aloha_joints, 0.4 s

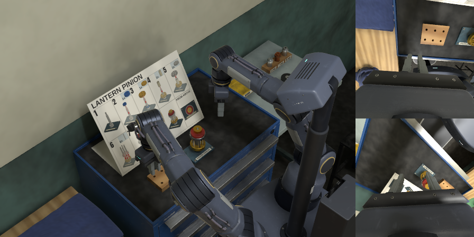R joints -80 43 -87 90 24 86 131, 409 -104 189, 0 0 -100, -68 73 0, 60. L joints 45 8 60 101 -26 82 20, 384 240 162, 0 0 -100, -1 -100 0, 15. Torso joints 535. Base. Camera -466 896 1504, 52 -47 -72, -69 -72 -3
[0.782, 0.138, 1.044, 1.756, -0.461, 1.430, 0.350, 0.13, -1.404, 0.755, -1.522, 1.567, 0.411, 1.498, 2.278, 0.54, 0.535, 0.000, 0.000, 0.000]

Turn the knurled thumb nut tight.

[0.781, 0.138, 1.044, 1.755, -0.461, 1.431, 0.350, 0.13, -1.428, 0.609, -1.548, 1.611, 0.260, 1.476, 2.016, 0.54, 0.535, 0.000, 0.000, 0.000]
